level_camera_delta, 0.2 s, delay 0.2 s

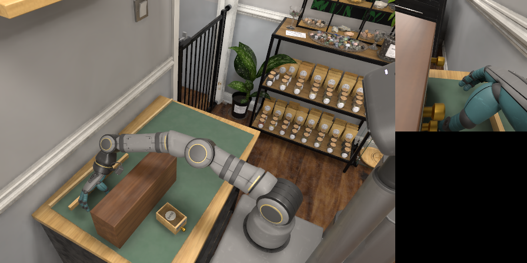R -283 875 563, 24 92 -31, -88 7 -48, 66, tips 13 0 105, 18 79 106, 4 79 105. Base. Camera 939, 5 68 74, 100 -7 0

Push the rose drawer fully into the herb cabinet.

R504500497500500500501t500499500i500501500m500500500 B500500500
